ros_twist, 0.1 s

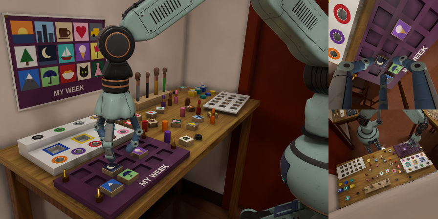R 437 362 75, 2 1 -100, -98 19 -1, 49, tips 0 -32 146, 28 16 147, -29 17 147. Base. Camera 116 808 370, 38 -86 -33, -91 -42 4

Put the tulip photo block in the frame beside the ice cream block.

twist: {linear: {x: -0.042, y: -0.258, z: 0.031}, angular: {x: -0.06, y: 0.03, z: -0.26}}
gripper: {position: 0.049}
thumb: {thumb_x: 0.000, thumb_y: 0.000, thumb_z: 0.000}
index: {index_x: 0.000, index_y: 0.000, index_z: 0.000}
middle: {middle_x: 0.000, middle_y: 0.000, middle_z: 0.000}
cmd_vel: {linear: {x: 0.000, y: 0.000}, angular: {z: 0.00}}
